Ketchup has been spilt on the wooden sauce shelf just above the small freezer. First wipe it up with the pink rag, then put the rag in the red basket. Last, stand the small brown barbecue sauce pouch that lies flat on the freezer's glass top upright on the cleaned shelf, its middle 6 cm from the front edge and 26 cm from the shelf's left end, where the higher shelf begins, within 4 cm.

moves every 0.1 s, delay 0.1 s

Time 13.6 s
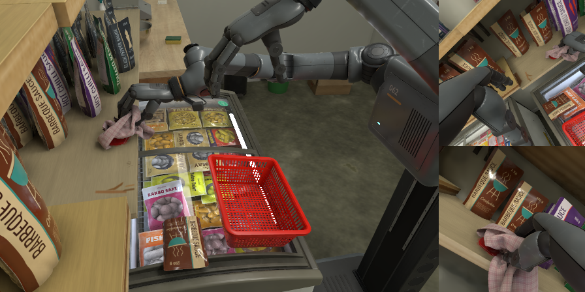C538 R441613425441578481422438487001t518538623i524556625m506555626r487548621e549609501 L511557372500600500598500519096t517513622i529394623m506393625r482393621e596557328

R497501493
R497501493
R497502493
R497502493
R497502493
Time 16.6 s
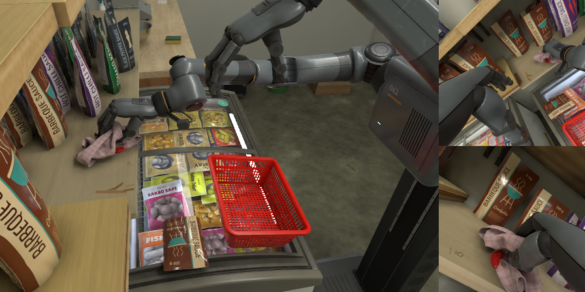C538 R434613407441578481422438487001t517538623i524556625m506555626r487548621e546603481 L512556372500600500598500519096t517513622i529394623m506393625r482393621e596557328

R499473499e498474501
R501465501e498474499
R503459501e499477497
R504457502
R506459502
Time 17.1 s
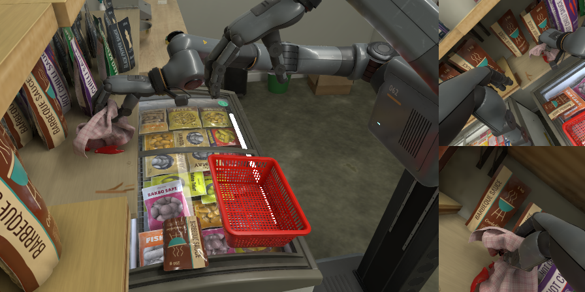C538 R434596407441578481422438487001t517538623i524556625m506555626r487548621e545592480 L511556372500600500598500519096t517513622i529394623m506393625r482393621e596557328

R507465502
R506472501
R504481501
R503490500
hold
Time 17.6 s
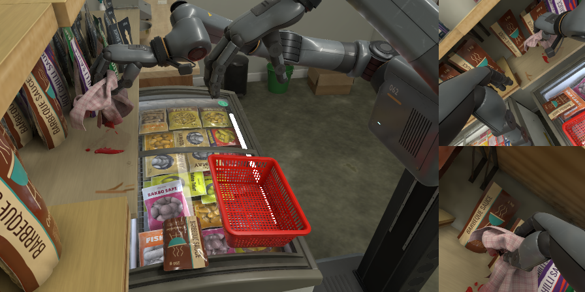C538 R437580408441578481422438487001t517538623i524556625m506555626r487548621e546584480 L511557372500600500598500519096t517513622i529394623m506393625r482393621e596557328

hold
hold
hold
R500500500
hold
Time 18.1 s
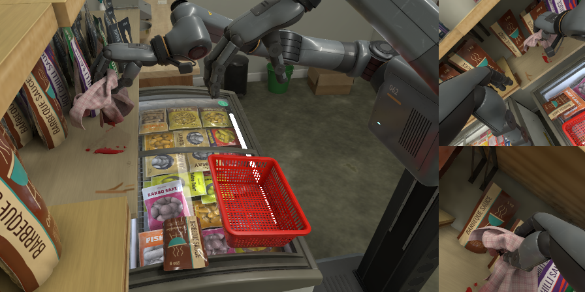C538 R437580408441578481422438487001t517538623i524556625m506555626r487548621e546584480 L511557372500600500598500519096t517513622i529394623m506393625r482393621e596557328

hold
hold
hold
hold
hold
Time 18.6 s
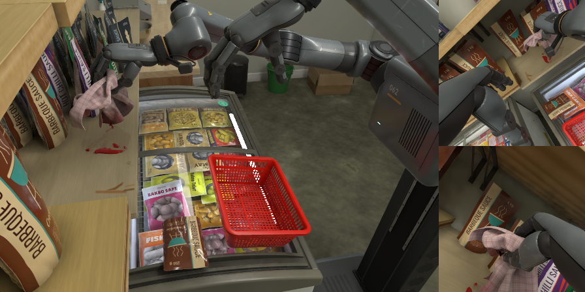C538 R437580408441578481422438487001t517538623i524556625m506555626r487548621e546584480 L511557372500600500598500519096t517513622i529394623m506393625r482393621e596557328

hold
hold
hold
hold
hold
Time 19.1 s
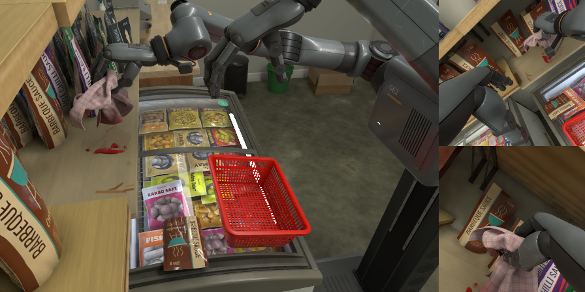C538 R437580408441578481422438487001t517538623i524556625m506555626r487548621e546584480 L511557372500600500598500519096t517513622i529394623m506393625r482393621e596557328

hold
hold
hold
hold
hold
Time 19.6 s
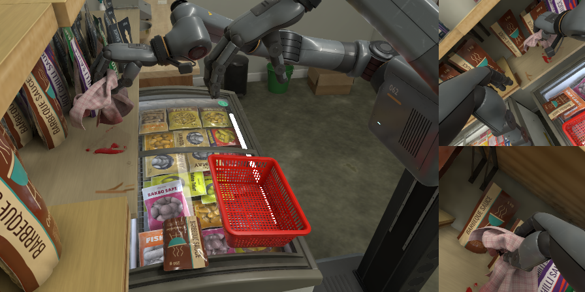C538 R437580408441578481422438487001t517538623i524556625m506555626r487548621e546584480 L511557372500600500598500519096t517513622i529394623m506393625r482393621e596557328

hold
hold
hold
hold
hold
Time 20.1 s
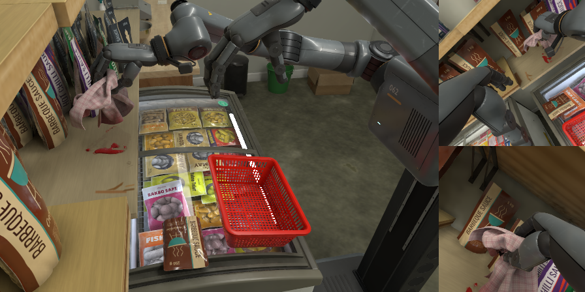C538 R437580408441578481422438487001t517538623i524556625m506555626r487548621e546584480 L511557372500600500598500519096t517513622i529394623m506393625r482393621e596557328

hold
hold
hold
hold
hold
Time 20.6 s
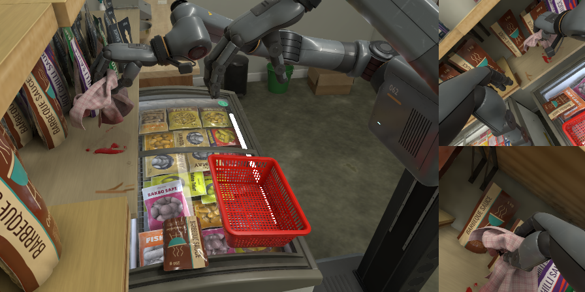C538 R437580408441578481422438487001t517538623i524556625m506555626r487548621e546584480 L511557372500600500598500519096t517513622i529394623m506393625r482393621e596557328

hold
hold
hold
hold
hold
